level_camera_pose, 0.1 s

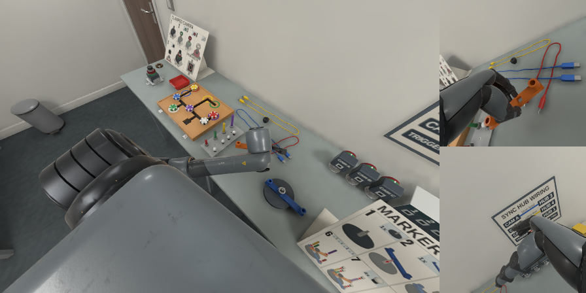R 489 136 115, -17 45 88, 98 12 13, 96, tips 17 -13 122, 29 106 123, 6 107 125, -18 107 121. L 158 558 359, 0 100 1, -24 1 -97, 19, tips 17 -28 124, 25 -64 124, 6 -63 125, -13 -42 57. Base. Head 37 57. Camera 636, 0 84 54, 100 0 0
R622534279483545588598512513096t500500500i500500500m500500500r500500500 L540640340500600501476501403019t500500500i500500500m500500500r500500500 B500500500 E500500

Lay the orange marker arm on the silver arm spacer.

L542639336500600501461501408005t501486496i500505499m500508497r500501500
